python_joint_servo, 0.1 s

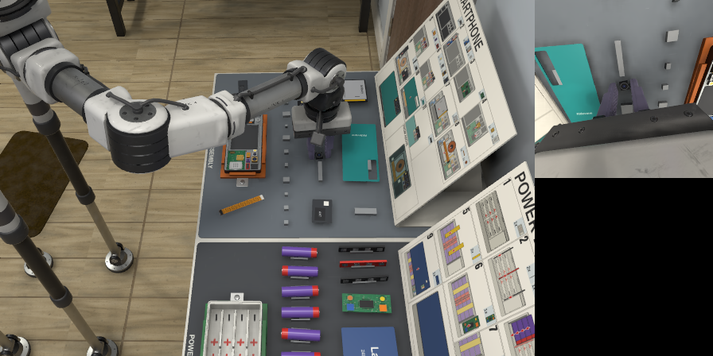R joints 51 95 -101 94 95 -78 127, 781 -48 16, 0 0 -100, -100 -9 0, 23. Torso joints 603. Base. Camera 705 -830 936, -3 61 -79, 100 0 -4
arm.servo_j([0.889, 1.665, -1.767, 1.636, 1.650, -1.370, 2.215])
arm.gripper.move(0.023)
torso.move(0.603)
base.move(0.000, 0.000, 0.000)

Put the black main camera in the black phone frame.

arm.gripper.move(0.011)
